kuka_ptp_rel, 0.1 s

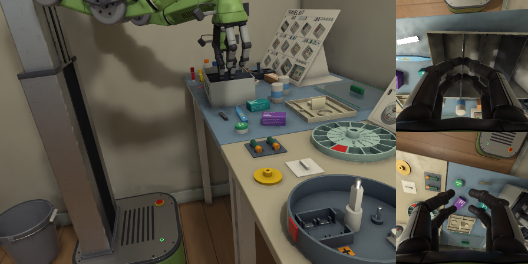R joints 22 -27 84 56 120 149 -5, 434 -340 997, 0 1 -100, -22 97 0, 24, tips 18 -20 147, 18 20 147, -18 20 147, -18 -19 146. L joints -35 8 45 46 43 -124 -17, 480 -78 897, -1 1 -100, 8 100 0, 0, tips 18 8 146, 18 -5 146, -18 -6 146, -18 7 146. Torso joints 788. Base. Camera 246 -1069 1147, 10 91 -41, 98 -16 -11

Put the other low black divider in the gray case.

R: GRIP(24.6)
